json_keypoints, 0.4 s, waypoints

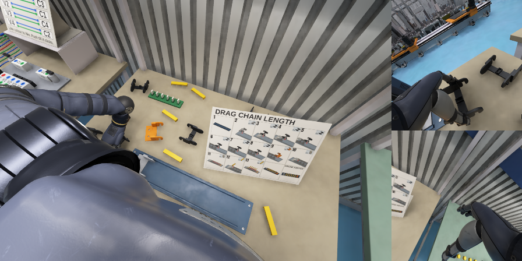R 440 -440 423, 0 0 -100, 100 0 0, 96, tips 15 -12 123, 21 106 124, 4 106 125, -13 107 122, -28 104 102. L 198 546 59, -1 21 -98, 100 7 0, 86, tips 15 4 125, 24 -99 126, 6 -96 126, -10 -41 59, -21 -40 54. Base. Camera 107 38 759, 43 28 -86, 55 -84 0
{"right": {"points": [440.4, -439.5, 542.8, 382.4, -439.6, 422.8, 498.4, -439.5, 422.8], "thumb": [15.0, -12.0, 123.1], "index": [21.1, 105.7, 124.2], "middle": [4.0, 106.3, 125.3], "ring": [-12.5, 106.7, 121.6], "little": [-28.2, 104.4, 102.2]}, "left": {"points": [199.5, 520.5, 176.2, 251.4, 549.2, 59.1, 145.2, 542.1, 58.7], "thumb": [15.2, 3.9, 124.7], "index": [23.5, -99.2, 126.4], "middle": [5.9, -95.8, 125.5], "ring": [-9.6, -40.5, 59.3], "little": [-21.2, -39.9, 53.6]}, "base": [0.0, 0.0, 0.000]}

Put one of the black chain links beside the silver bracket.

{"right": {"points": [440.3, -440.2, 542.5, 382.3, -440.2, 422.5, 498.3, -440.2, 422.6]}, "left": {"points": [203.8, 424.6, 208.5, 243.7, 454.3, 90.0, 152.3, 444.8, 92.5], "thumb": [15.6, -22.4, 126.6], "index": [22.8, -89.6, 128.7], "middle": [5.9, -79.8, 124.5], "ring": [-10.1, -41.9, 56.7], "little": [-21.2, -41.1, 51.5]}}
